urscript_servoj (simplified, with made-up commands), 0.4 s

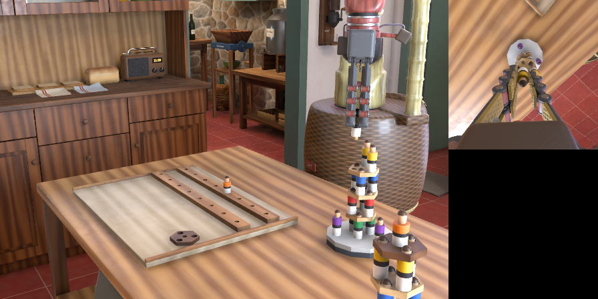R joints -57 18 23 78 -1 61 91, 376 532 291, 1 -1 -100, -56 -83 0, 18. Torso joints 268. Base. Camera 982 1478 537, -30 -91 -28, -95 32 -2
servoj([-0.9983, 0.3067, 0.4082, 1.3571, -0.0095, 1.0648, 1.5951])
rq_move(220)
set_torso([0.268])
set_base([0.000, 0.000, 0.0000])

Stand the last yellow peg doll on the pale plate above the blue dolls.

servoj([-0.9984, 0.3415, 0.4563, 1.3780, -0.0102, 0.9600, 1.5961])
rq_move(255)
